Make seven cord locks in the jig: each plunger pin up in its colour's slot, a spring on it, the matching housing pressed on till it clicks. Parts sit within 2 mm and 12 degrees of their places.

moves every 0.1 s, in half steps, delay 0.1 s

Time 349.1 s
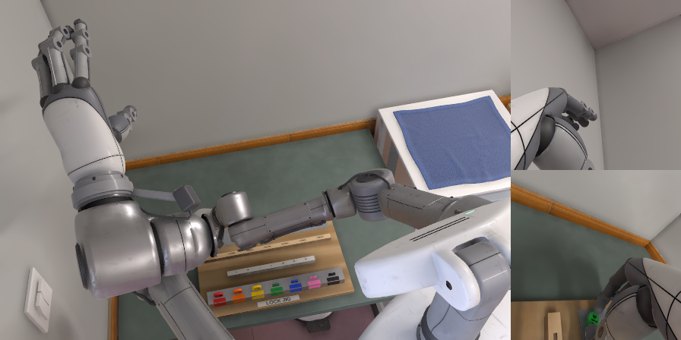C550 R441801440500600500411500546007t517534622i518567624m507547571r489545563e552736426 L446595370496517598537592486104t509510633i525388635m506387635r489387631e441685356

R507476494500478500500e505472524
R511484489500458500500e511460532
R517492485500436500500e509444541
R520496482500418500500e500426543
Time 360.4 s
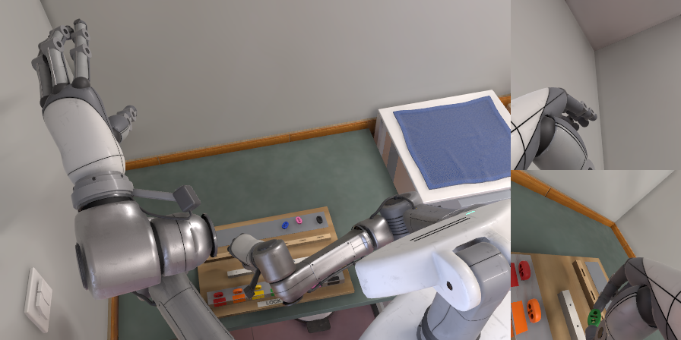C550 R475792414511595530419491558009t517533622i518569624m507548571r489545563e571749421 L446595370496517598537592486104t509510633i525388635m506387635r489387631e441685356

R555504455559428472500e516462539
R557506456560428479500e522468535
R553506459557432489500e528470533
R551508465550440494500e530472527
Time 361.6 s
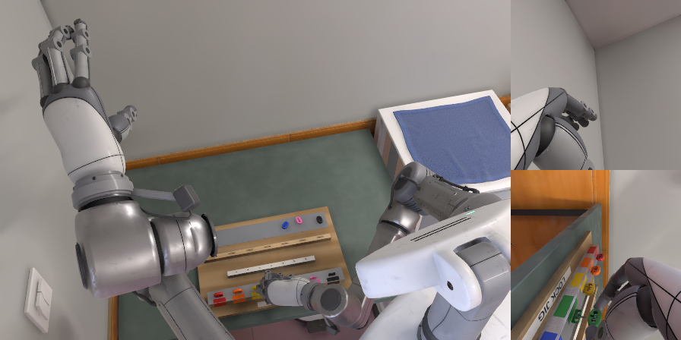C550 R490792404482559579402492484010t517533622i518569624m507548572r489545564e579740431 L446595370496517598537592486104t509510633i525388635m506387635r489387631e441685356

R500502500
R500502500499500497500
R500502500
R500504500
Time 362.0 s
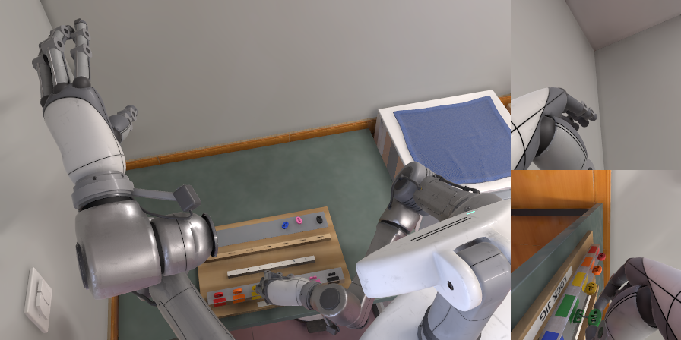C550 R490793404483559579402493484010t517533622i518569624m507548573r489545564e579740431 L446595370496517598537592486104t509510633i525388635m506387635r489387631e441685356

R502506501
R501508498
R501508498500498500500
R501506498
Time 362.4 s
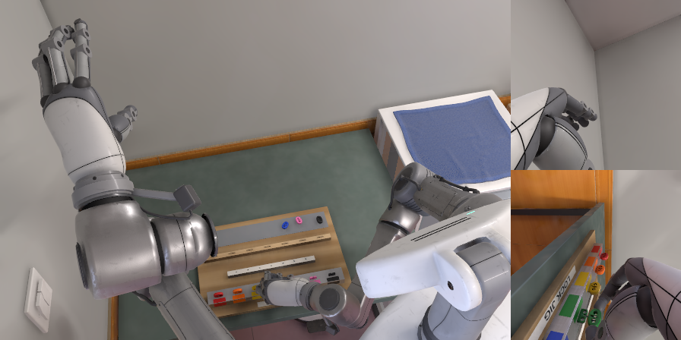C550 R490795405483559579402493484010t517533622i518569624m507548573r489545564e579740431 L446595370496517598537592486104t509510633i525388635m506387635r489387631e441685356

R501506498
R501504498
R501502498
R501500498
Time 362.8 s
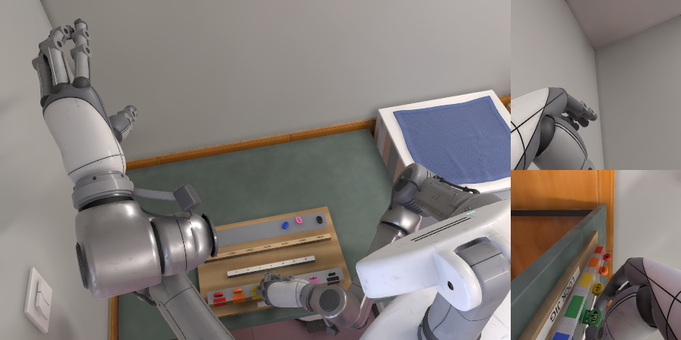C550 R490796405483559579402493483010t517533622i518569624m507548573r489545564e579741431 L446595370496517598537592486104t509510633i525388635m506387635r489387631e441685356

hold
hold
hold
Rt500503499i500497499r500500501
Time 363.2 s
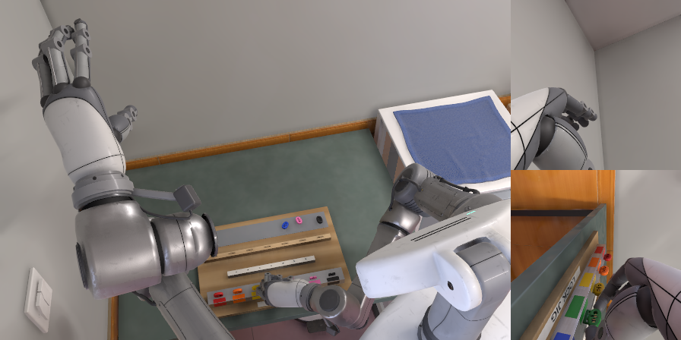C550 R490796405483559579402493483010t517533622i518569624m507548573r489545564e579741431 L446595370496517598537592486104t509510633i525388635m506387635r489387631e441685356

Rt500501500i500499500r500500501
Rt500499500i500501500r500500499
Rr500500499
Rt500499500i500501500
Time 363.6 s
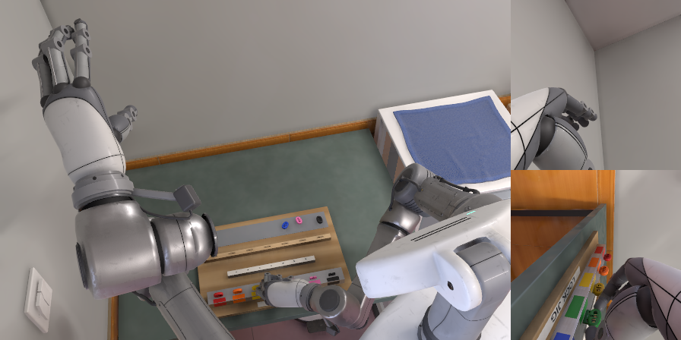C550 R490796405482559579402493483012t517532623i518570624m507548573r489545564e579741431 L446595370496517598537592486104t509510633i525388635m506387635r489387631e441685356

Rt500499500i500501500
Rt500497500i500503500
hold
Ri500501500m500500502r500499503
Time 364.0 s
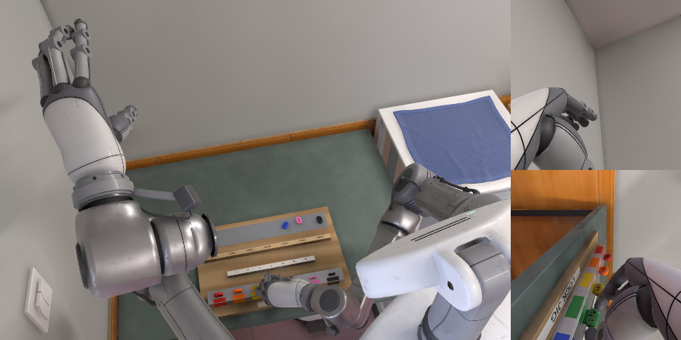C550 R490796405482559579402493483015t516530623i518573624m507548573r489545564e579741431 L446595370496517598537592486104t509510633i525388635m506387635r489387631e441685356

Rm500499504r500499505
Rm500499505r500499505
R501494498m500500504r500500504
R501488498m500500503
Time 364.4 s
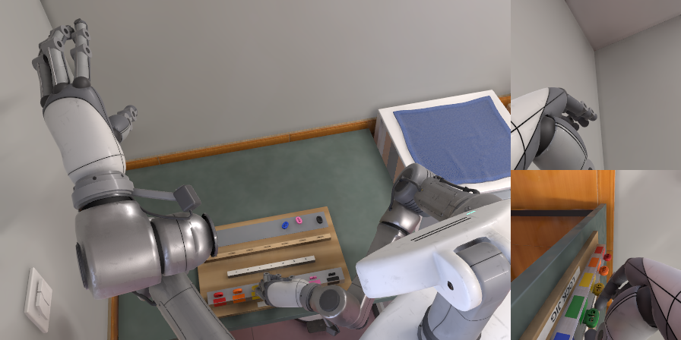C550 R490796405482559578402493483015t516529623i518573624m507547578r489544569e579741431 L446595370496517598537592486104t509510633i525388635m506387635r489387631e441685356

R501480498496500500500r500500502e498486510
R502478501488500497500t500503500i500497500e502478516
R500480504468500493500t501506500i500495500m500500501e516464528
R500484506445500491500i500494500e532446539
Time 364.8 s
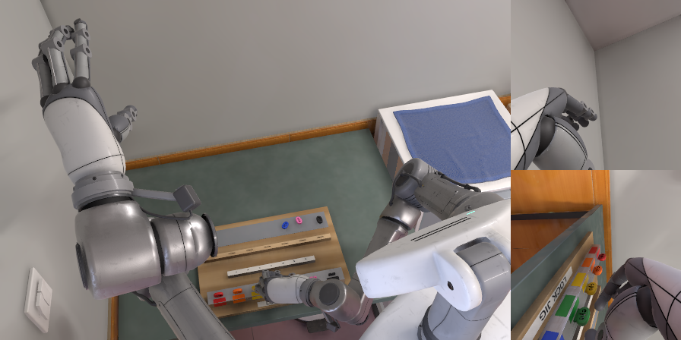C550 R490793405484568572402493484012t516531623i518570624m507547580r489544571e581736434 L446595370496517598537592486104t509510633i525388635m506387635r489387631e441685356

R501486509426498485500t501506500i501494500e542422550
R500488511417496481500t501506500i501494500e541404553
R500488511418496479500t501505500i501494500e528400548
R498488510428496481500t501506500i501494500e513408538
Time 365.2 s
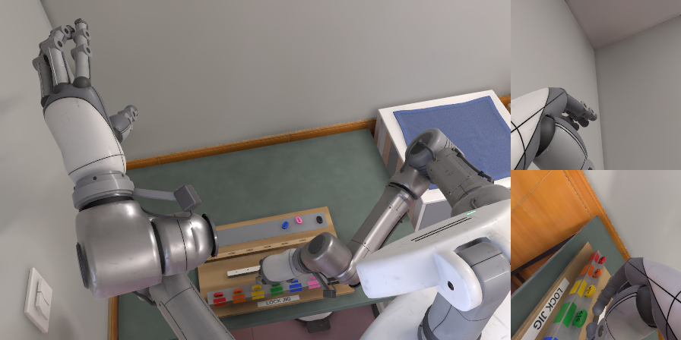C550 R490792405494597525401498485001t518538623i519563624m507547580r489544571e588719444 L446595370496517598537592486104t509510633i525388635m506387635r489387631e441685356

R498490506451498488500t501506500i500494500e501434524
R498492504473498493500t501505500i500494500e497460514
R502496501488500497500t500501499i500498499e495482507
Rt501507497i502492496m500500499r500500499
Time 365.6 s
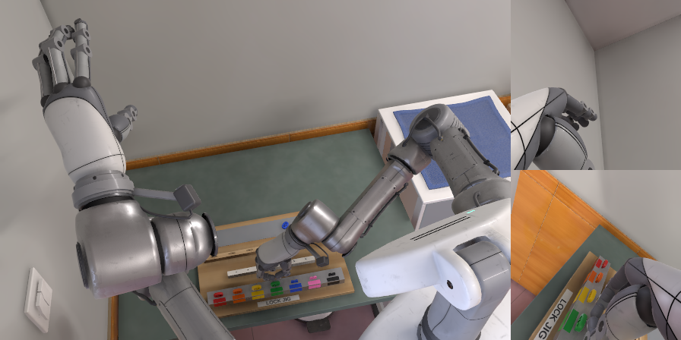C550 R490791405500600500401500484000t518543623i519558625m507547580r489544571e588709447 L446595370496517598537592486104t509510633i525388635m506387635r489387631e441685356

R501500498500500500500t502515493i503485491m500500497r500500497
Rt502522490i504479487m500500496
Rt501515494i502486492r500500497
R499500497t502508497i501492496m500500497r500500497
R500504496t500501500i500499499m500500497r500500497
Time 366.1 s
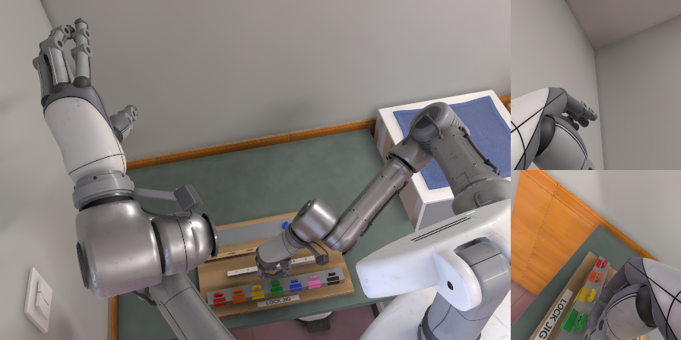C550 R490791405500600500401500484000t519546622i520556623m507547576r489544568e588709447 L446595370496517598537592486104t509510633i525388635m506387635r489387631e441685356

R501508492t500500499i500500499m500500497r500500497
R501510492i500500499m500500497r500501497
R500508494m500501498r500501498
R500506494t500501500r500501500
